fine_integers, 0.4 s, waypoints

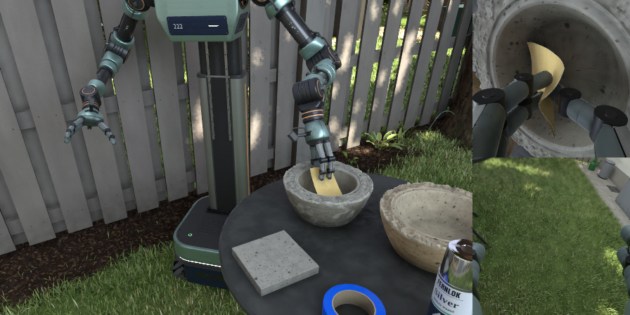R 443 -300 858, 79 49 -37, 60 -75 29, 126, tips 0 -75 146, 12 74 147, -12 74 147. L 488 490 835, 42 27 -87, -73 -46 -50, 0, tips 0 4 145, 12 -7 147, -12 -8 148. Camera 1401 528 1330, -86 -27 -44, -28 96 -4
44272,-29995,85834,-22616,-10526,-16853,12610,0,-7487,14559,1151,7362,14675,-1152,7362,14675,48794,49015,83486,-23304,12875,-3469,0,0,407,14534,1151,-701,14721,-1152,-825,14755

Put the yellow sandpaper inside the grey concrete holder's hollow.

44286,-29984,85831,-22608,-10529,-16868,12610,0,-7487,14560,1151,7360,14675,-1152,7360,14675,48792,49016,83489,-23305,12874,-3474,2466,0,2154,14601,1151,-2020,14678,-1151,-2019,14718
